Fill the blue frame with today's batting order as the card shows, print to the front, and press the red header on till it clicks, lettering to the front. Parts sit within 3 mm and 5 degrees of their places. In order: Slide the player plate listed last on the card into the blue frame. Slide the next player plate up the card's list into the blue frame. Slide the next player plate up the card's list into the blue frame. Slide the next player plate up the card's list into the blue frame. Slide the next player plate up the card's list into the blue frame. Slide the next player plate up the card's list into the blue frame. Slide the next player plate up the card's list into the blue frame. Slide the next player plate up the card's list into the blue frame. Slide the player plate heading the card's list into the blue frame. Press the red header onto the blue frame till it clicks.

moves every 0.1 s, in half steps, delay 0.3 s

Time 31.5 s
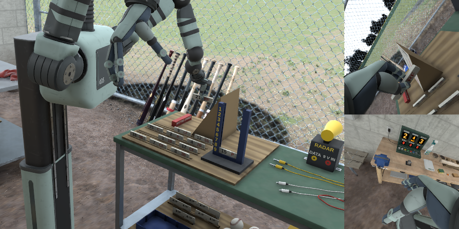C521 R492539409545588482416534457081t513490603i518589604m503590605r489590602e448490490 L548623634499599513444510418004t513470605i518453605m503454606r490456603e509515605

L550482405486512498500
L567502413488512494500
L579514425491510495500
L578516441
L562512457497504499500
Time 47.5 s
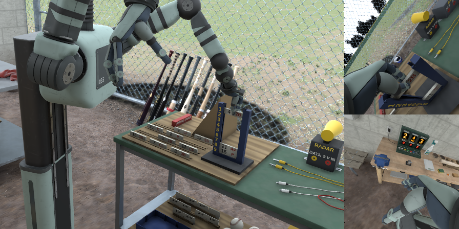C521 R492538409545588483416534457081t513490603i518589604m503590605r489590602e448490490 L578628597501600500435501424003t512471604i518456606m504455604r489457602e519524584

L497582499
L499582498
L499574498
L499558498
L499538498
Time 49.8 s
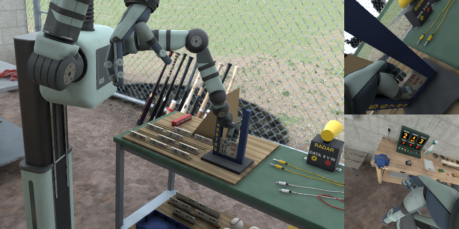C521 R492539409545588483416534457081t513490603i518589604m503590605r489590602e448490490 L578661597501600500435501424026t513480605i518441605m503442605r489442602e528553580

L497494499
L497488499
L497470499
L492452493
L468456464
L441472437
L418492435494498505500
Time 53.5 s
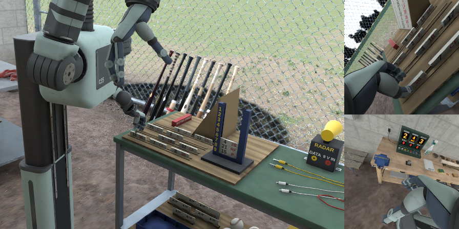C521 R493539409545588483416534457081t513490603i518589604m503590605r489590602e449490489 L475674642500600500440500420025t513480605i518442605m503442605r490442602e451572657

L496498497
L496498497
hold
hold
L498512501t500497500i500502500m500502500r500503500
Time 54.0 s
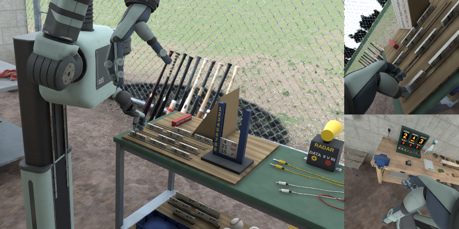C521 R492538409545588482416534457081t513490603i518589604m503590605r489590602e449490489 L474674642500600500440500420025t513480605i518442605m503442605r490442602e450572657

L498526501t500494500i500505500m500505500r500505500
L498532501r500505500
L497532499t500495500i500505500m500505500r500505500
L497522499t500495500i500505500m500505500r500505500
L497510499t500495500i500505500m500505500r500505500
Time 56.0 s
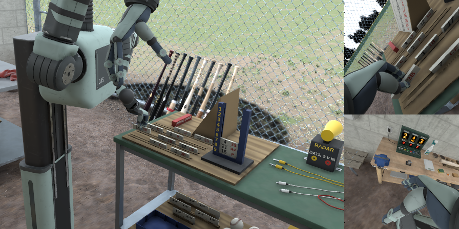C521 R492538409545588482416534457081t513490603i518589604m503590605r489590602e449490489 L479671642500600500439500421004t513468604i518452606m503453605r489454602e462569658

L577470499499504503500e612412418
L586466499498506505500e590408410
L592462498498506505500e561414420
L599460495499506507500e543420427
L599458490499506507500
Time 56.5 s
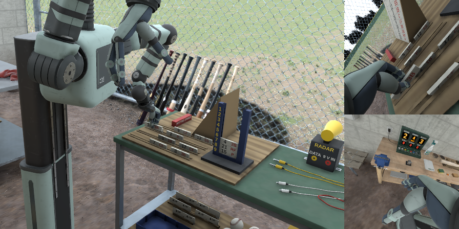C521 R493539409545588482416534457081t513490603i518589604m503590605r489590602e449489489 L494666640498600497436496423004t513468604i518452606m503453605r489454602e503556640

L599452488500508509500
L593448482501508511500
L588440476503508512500
L578432469504508509500t499489496m501504498
L563422459503506507500
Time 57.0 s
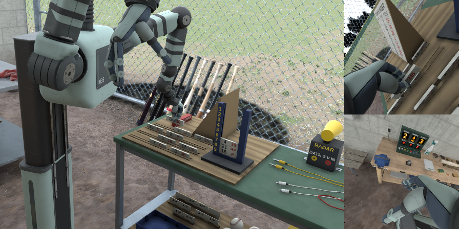C521 R492538409545588482416534457081t513490603i518589604m503590605r489590602e448490490 L520655639492600495432491427004t513468604i518452606m503453605r489454602e514536621

L547416449505504506500
L529414440505502502500
L519414433505500497500
L517418430504496494500
L525422426503494492500
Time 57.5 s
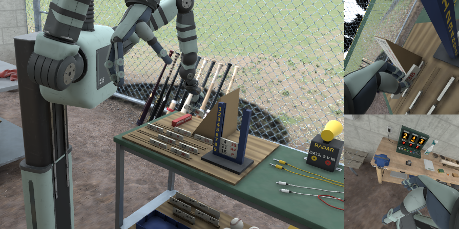C521 R492538409545588482416534457081t513490603i518589604m503590605r489590602e448490490 L539637630484599499429488431003t513469604i518452606m504453605r489454602e513519604

L539430428501494488500
L555438434500494487500
L574458445498494486500
L588478452498496486500
L596498459498498490500
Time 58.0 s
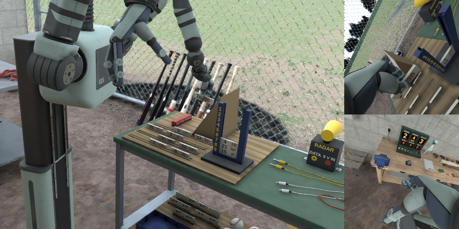C521 R492539409545588483416534457081t513490603i518589604m503590605r489590602e448490490 L547616612491600502431495428003t513469604i518452606m504453605r489454602e504505585

L591506463497500495500
L572508470498500496500
L550506479
L523502489
hold
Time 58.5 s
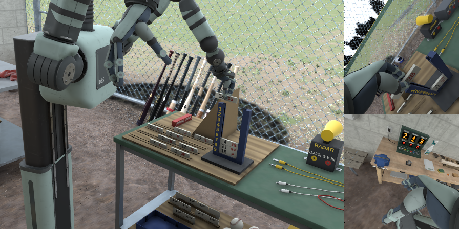C521 R492539409545588483416534457081t513490603i518589604m503590605r489590602e448490490 L570611600500600500433500426003t513469604i518452606m504453605r489454602e508509577

hold
hold
hold
hold
L501500502
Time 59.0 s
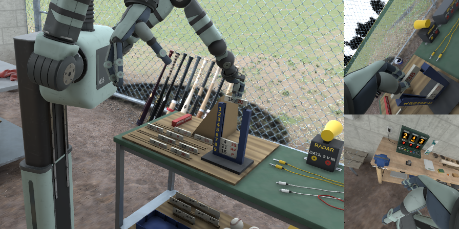C521 R492539409545588483416534457081t513490603i518589604m503590605r489590602e448490490 L577612597501600500433501426003t513469604i518452606m504453605r489454602e511513575

hold
hold
hold
L496504502504502503500
L496510502506504508500
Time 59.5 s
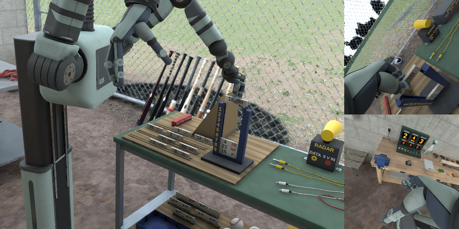C521 R492539409545588483416534457081t513490603i518589604m503590605r489590602e448490490 L577612597501600500433501426003t513469604i518452606m504453605r489454602e511513575

L497514499503504507500
L497514499
L496516502
L496516502
L498512501
L499510498t498490497i500508497r500502499
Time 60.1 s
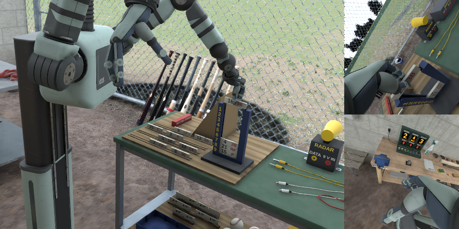C521 R492539409545588483416534457081t513490603i518589604m503590605r489590602e448490490 L577615597497600502431500427003t513469604i518452606m504453605r489454602e512515574

L499512498498500496500
L497512499497500493500
L496506502
hold
hold
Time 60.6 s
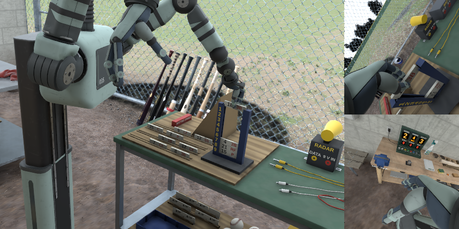C521 R492539409545588483416534457081t513490603i518589604m503590605r489590602e448490490 L577619597498600502431500427004t513469605i518452605m504453605r489455602e514518574

hold
hold
hold
L496498500
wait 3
L497516499t500482492i499511495m500505497r501502499
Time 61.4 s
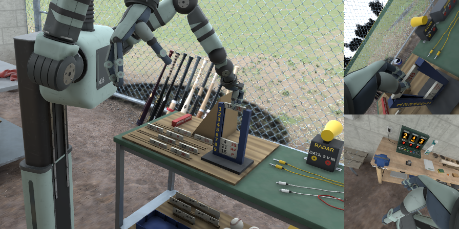C521 R492539409545588483416534457081t513490603i518589604m503590605r489590602e448490490 L577620597500600501431501427004t513469605i518453605m504453605r489455602e514518575

L497536499t502473487i498516493m500508496r501503499
L498560501i498516492
L500574500i499517492
L498586501m501508496
L498586501
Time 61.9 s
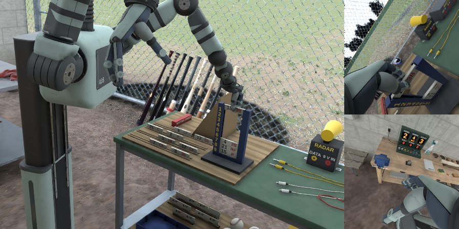C521 R492539409545588483416534457081t513490603i518589604m503590605r489590602e448490490 L577623597500600501431501427002t513468604i517452605m503453605r490455602e516520574

L499586498
L498580496
L498564496
L498544496
L500520496
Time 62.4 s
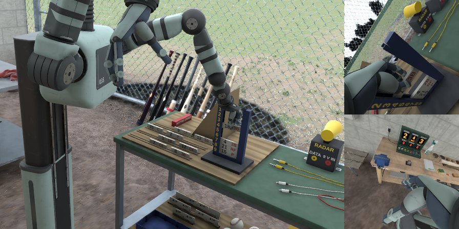C521 R492538409545588483416534457081t513490603i518589604m503590605r489590602e448490490 L577645598500600501432501427002t515469605i524454605m504455604r490456602e524537573

hold
Lt498472487i493516492m500506497
L500500496
hold
Lt500479491i499513494m500505497
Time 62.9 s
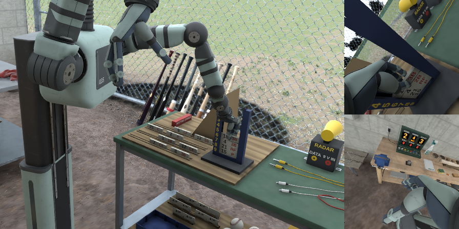C521 R492538409545588483416534457081t513490603i518589604m503590605r489590602e448490490 L577655598500600501432501427002t515469605i524454605m504455604r490456602e526546573

Lt501493498i502505498m500502499r500501500
Lt501501500i502500500m500501500r500500499
L497496499t501501500i501500500m501500500r500499500
Lt500501500i501500500m500499500
Li501499500r500499500
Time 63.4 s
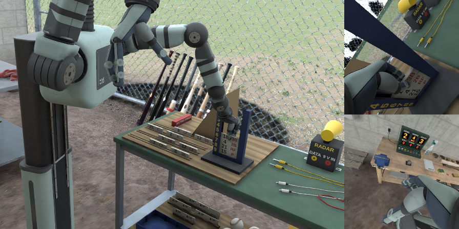C521 R492539409545588483416534457081t513490603i518589604m503590605r489590602e448490490 L577655597500600501431501427003t513469605i517453605m504454604r490455602e526546573

Lt500502500i501497500m500497500r500497500
Lt500507499i500493499m500493500r500491500
Lt499509499i499490499m500490500r500488500
Li499493500
Lt499504500
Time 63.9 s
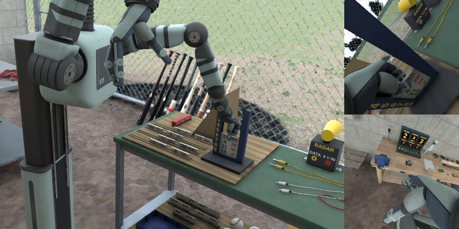C521 R492539409545588483416534457081t513490603i518589604m503590605r489590602e448490490 L577655597500600501431501427009t514472605i519450605m504451605r490452602e526546573

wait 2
Li499501500
L498498501t500499500
L498496501
L498488501
L497470499
L493454494
